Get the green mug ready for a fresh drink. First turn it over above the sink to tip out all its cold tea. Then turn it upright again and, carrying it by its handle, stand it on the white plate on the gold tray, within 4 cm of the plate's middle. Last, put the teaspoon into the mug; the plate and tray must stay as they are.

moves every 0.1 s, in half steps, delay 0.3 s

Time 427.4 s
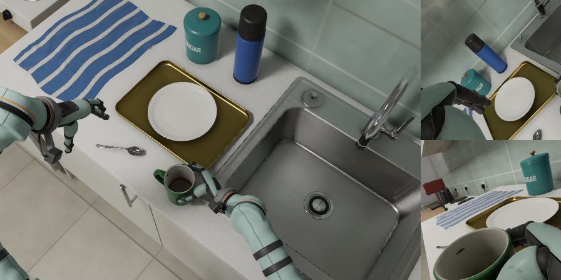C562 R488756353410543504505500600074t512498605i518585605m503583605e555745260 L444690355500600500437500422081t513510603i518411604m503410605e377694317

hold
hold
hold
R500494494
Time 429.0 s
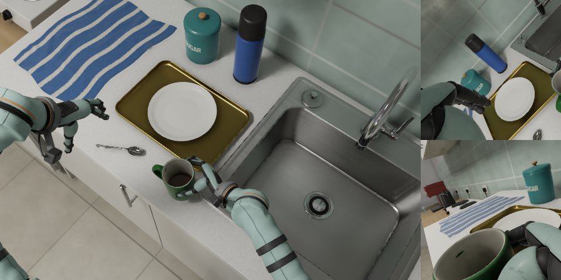C562 R488746353410543504505500600072t511497604i518583606m503581605e557738261 L444690355500600500437500422081t513510603i518411604m503410605e377694317

R552480491501512499500
R567478491503516497500
R581480491500520497500
R589482491500522497500t506543495i499477502e548474467
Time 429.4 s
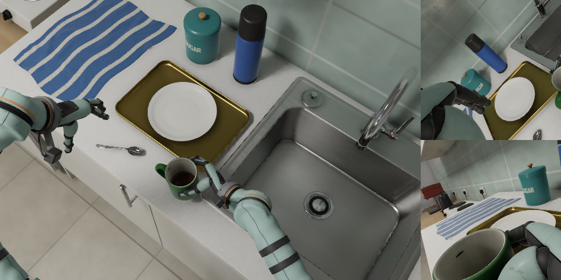C562 R492745353410543507508500600072t511497604i518583606m503581605e559738260 L444690355500600500437500422081t513510603i518411604m503410605e377694317

R596486490501524496500
R602488490501524496500
R602490490500524494500
R602492490500526494500
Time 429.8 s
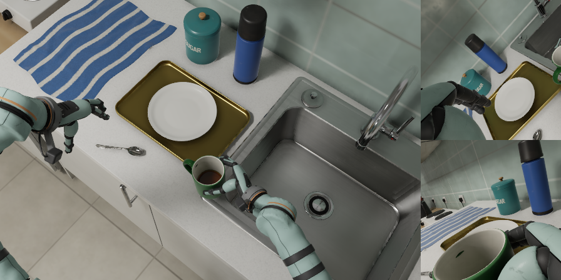C562 R509742352413545521523499597072t512497604i518583606m503581605e570733252 L444690355500600500437500422081t513510603i518411604m503410605e377694317

R602490490501526496500
R599492490500526494500
R599492490499526496500
R601490491499526496500
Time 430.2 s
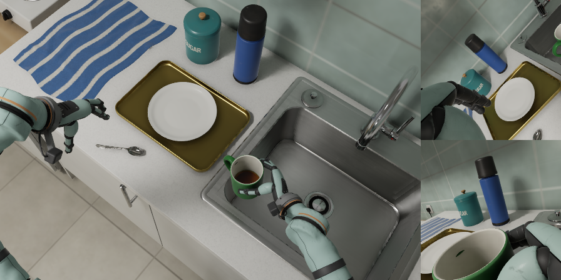C562 R535740352422548539543497590072t513497605i517583606m503580605e581728241 L444690355500600500437500422081t513510603i518411604m503410605e377694317

R601490491500526494500e513484479
R595490491500524494500e510486482
R586490491499522493500e507490487
R579492492496520490500t503544494e503490494
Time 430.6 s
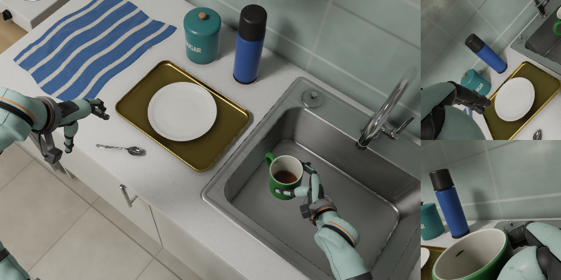C562 R556740351431550552558496581072t513497605i517583606m503580605e585726236 L444690355500600500437500422081t513510603i518411604m503410605e377694317

R559492495495514483500e500484503
R531490498490506473500
R510490499488502467500
R500490500488498467500
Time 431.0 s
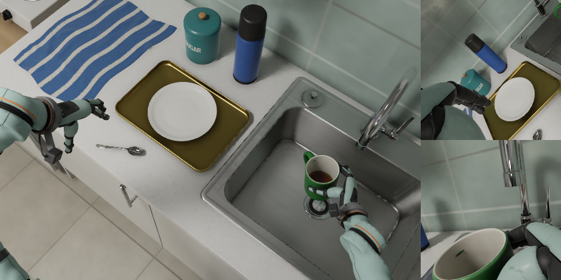C562 R576739350444555562571494570072t513497605i517583606m503580605e587723232 L444690355500600500437500422081t513510603i518411604m503410605e377694317

R496492499488496467500
R494492500488496467500
R494492500488496467500t502543495i500478502
R494492500488496467500
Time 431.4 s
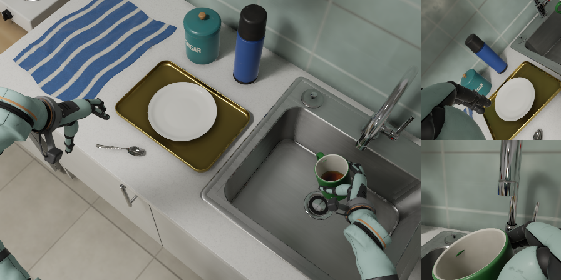C562 R581739351459571558570484570072t513497604i517583606m503580606e586718234 L444690355500600500437500422081t513510603i518411604m503410605e377694317

R494490500488496467500
R493492499488496467500
R493494499489496466500
R496494499489496466500
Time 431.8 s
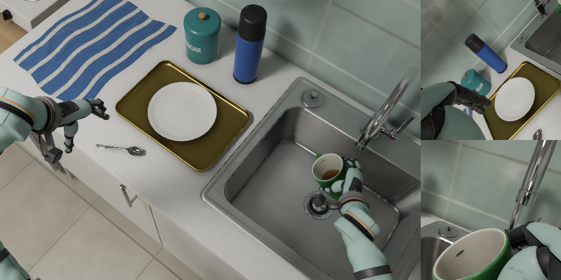C562 R581739351479585548561473575071t513497604i517583606m503581606e583712239 L444690355500600500437500422081t513510603i518411604m503410605e377694317

R494494500490496467500
R494494500490494467500
R493494499489496466500e483484517
R493494499490496467500
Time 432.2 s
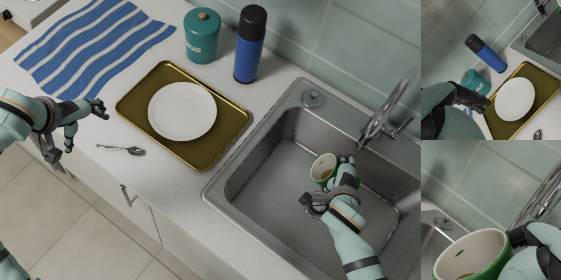C562 R580739352498591541552466579071t513497604i517583606m503581606e580710241 L444690355500600500437500422081t513510603i518411604m503410605e377694317

R493492499490496467500
R493494499492496466500
R492496500492496466500
R489496500492496466500
